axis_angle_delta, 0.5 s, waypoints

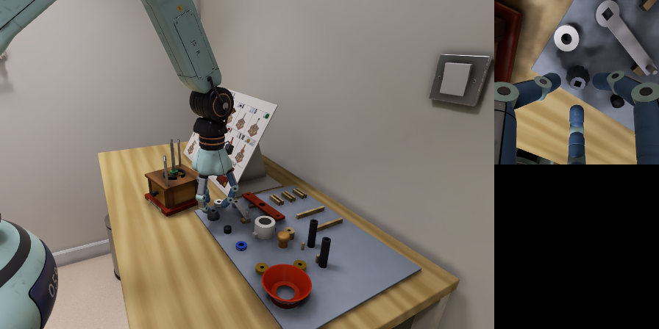R 440 116 52, -1 0 -100, 17 -99 0, 41, tips 0 -28 146, 25 14 147, -24 14 147. Base. Camera 210 -494 428, 43 81 -39, 89 -46 3

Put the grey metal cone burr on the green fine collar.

position: 0.1 -0.1 -3.0; rotation: -0.01 -0.07 1.00 1.3; gripper: 4.1; thumb: 0.0 0.0 0.0; index: 0.0 0.0 -0.1; middle: 0.0 0.0 0.0
base: 0.0 0.0 0.0
